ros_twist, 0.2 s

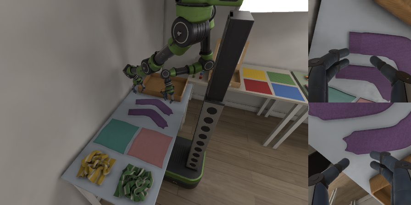R 219 -57 928, 0 0 -100, 82 -57 0, 40, tips 0 -29 145, 12 28 147, -12 28 147. L 517 -84 927, 0 0 -100, -92 -39 0, 40, tips 0 29 145, 12 -28 147, -12 -28 147. Base. Camera -19 896 1760, 27 -70 -66, -93 -36 0

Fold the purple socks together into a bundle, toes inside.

right_twist: {linear: {x: -0.002, y: 0.001, z: -0.037}, angular: {x: 0.00, y: 0.00, z: 0.00}}
right_gripper: {position: 0.040}
right_thumb: {thumb_x: 0.000, thumb_y: 0.000, thumb_z: 0.000}
right_index: {index_x: 0.000, index_y: 0.000, index_z: 0.000}
right_middle: {middle_x: 0.000, middle_y: 0.000, middle_z: 0.000}
left_twist: {linear: {x: -0.002, y: 0.001, z: -0.035}, angular: {x: 0.00, y: 0.00, z: 0.00}}
left_gripper: {position: 0.040}
left_thumb: {thumb_x: 0.000, thumb_y: 0.000, thumb_z: 0.000}
left_index: {index_x: 0.000, index_y: 0.000, index_z: 0.000}
left_middle: {middle_x: 0.000, middle_y: 0.000, middle_z: 0.000}
cmd_vel: {linear: {x: 0.000, y: 0.000}, angular: {z: 0.00}}
